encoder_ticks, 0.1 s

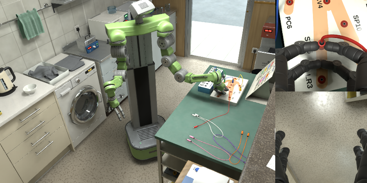R joints 26 -37 94 56 116 154 61, 397 -342 911, -2 3 -100, 87 48 0, 126, tips 18 -74 147, 18 74 147, -18 74 147, -18 -74 147. L joints 34 8 27 77 16 -134 -148, 387 568 856, -25 47 -85, 88 47 0, 6, tips 19 12 131, 18 -11 131, -18 -6 131, -18 6 131. Torso joints 683. Base. Camera 1850 -468 2111, -80 17 -57, 27 96 -9
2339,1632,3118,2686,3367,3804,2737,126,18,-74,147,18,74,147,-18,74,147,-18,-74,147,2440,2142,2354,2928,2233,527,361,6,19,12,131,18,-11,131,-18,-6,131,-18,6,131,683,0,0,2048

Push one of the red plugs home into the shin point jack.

2339,1632,3118,2686,3367,3804,2736,126,18,-74,147,18,74,147,-18,74,147,-18,-74,147,2440,2143,2362,2929,2242,513,366,0,19,9,130,18,-6,129,-18,-3,129,-18,3,129,683,0,0,2048
